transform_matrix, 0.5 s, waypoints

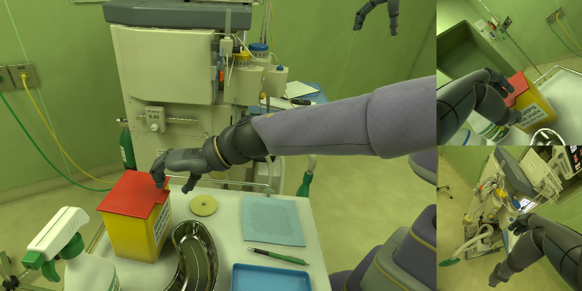R 413 34 1337, 0 0 -100, 100 0 0, 83, tips 17 -11 104, 26 92 107, 7 92 107. L 428 709 1094, 22 24 -95, -66 -68 -32, 36, tips 17 -15 106, 26 -66 107, 7 -66 107. Camera 63 897 1459, 64 -53 -55, -62 -78 3
right matrix: -0.001 1.000 -0.003 0.413 1.000 0.001 -0.002 0.034 -0.002 -0.003 -1.000 1.337; gripper: 0.083; thumb: 0.017 -0.011 0.104; index: 0.026 0.092 0.107; middle: 0.007 0.092 0.107
left matrix: 0.723 -0.656 0.215 0.428 -0.691 -0.682 0.241 0.709 -0.011 -0.323 -0.946 1.094; gripper: 0.036; thumb: 0.017 -0.015 0.106; index: 0.026 -0.066 0.107; middle: 0.007 -0.066 0.107

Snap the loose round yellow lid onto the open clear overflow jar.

right matrix: -0.001 1.000 -0.002 0.413 1.000 0.001 0.000 0.033 0.000 -0.002 -1.000 1.337
left matrix: 0.550 -0.834 0.055 0.465 -0.835 -0.547 0.051 0.623 -0.012 -0.074 -0.997 1.078; gripper: 0.023; thumb: 0.017 -0.021 0.105; index: 0.026 -0.060 0.106; middle: 0.007 -0.061 0.107
